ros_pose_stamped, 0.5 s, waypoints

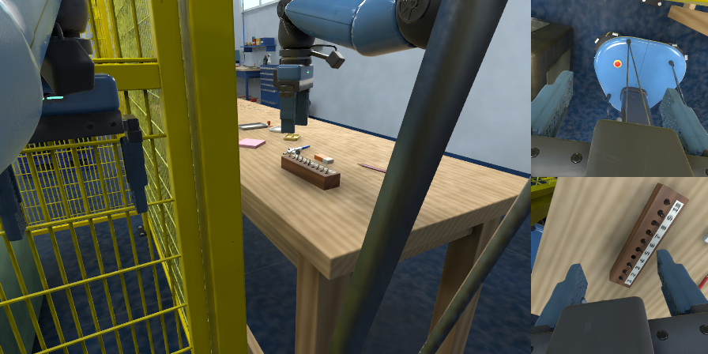R 601 -241 133, 0 0 -100, 60 -80 0, 76. L 348 176 137, 0 0 -100, 0 -100 0, 94. Camera 19 154 273, 82 -45 -35, -48 -87 -1
right_pose: {position: {x: 0.6011, y: -0.2407, z: 0.1334}, orientation: {x: -0.950, y: -0.314, z: 0.000, w: 0.000}}
right_gripper: {position: 0.0761}
left_pose: {position: {x: 0.3483, y: 0.1757, z: 0.1372}, orientation: {x: -1.000, y: 0.001, z: 0.000, w: 0.001}}
left_gripper: {position: 0.0940}

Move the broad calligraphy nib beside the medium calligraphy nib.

right_pose: {position: {x: 0.6195, y: -0.2478, z: 0.1338}, orientation: {x: -0.834, y: -0.552, z: 0.000, w: 0.001}}
right_gripper: {position: 0.0104}
left_pose: {position: {x: 0.3481, y: 0.1759, z: 0.1372}, orientation: {x: -1.000, y: 0.000, z: 0.000, w: 0.000}}
